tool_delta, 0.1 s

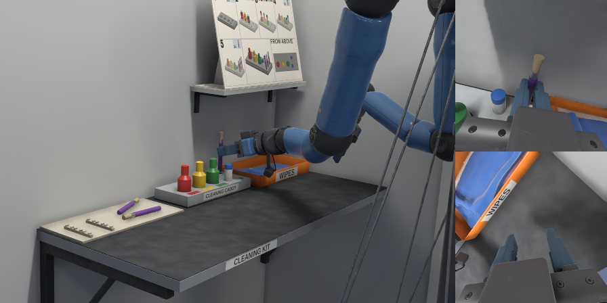R 329 420 1986, -33 91 26, 92 24 31, 50. L 6 412 1951, -82 29 50, 52 0 86, 12. Base. Camera 517, 1 21 98, 100 -5 0

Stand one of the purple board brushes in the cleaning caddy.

R500500500 L499500500500500500488 B500500500
